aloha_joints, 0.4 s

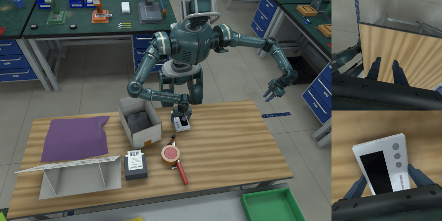R joints 64 43 -88 113 66 -84 -106, 374 -156 20, -2 -1 -100, -6 -100 2, 100. L joints 84 71 -83 87 -77 90 95, 452 398 174, -5 -25 -97, 98 -20 0, 30. Torso joints 405. Base. Camera 1110 -546 1167, -58 22 -79, 29 96 5
[1.467, 1.238, -1.455, 1.524, -1.346, 1.569, 1.651, 0.28, 1.111, 0.756, -1.541, 1.975, 1.159, -1.461, -1.842, 0.91, 0.405, 0.000, 0.000, 0.000]

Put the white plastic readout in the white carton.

[1.467, 1.238, -1.454, 1.524, -1.346, 1.569, 1.651, 0.28, 1.128, 0.762, -1.529, 1.993, 1.180, -1.483, -1.837, 0.83, 0.406, 0.000, 0.000, 0.000]
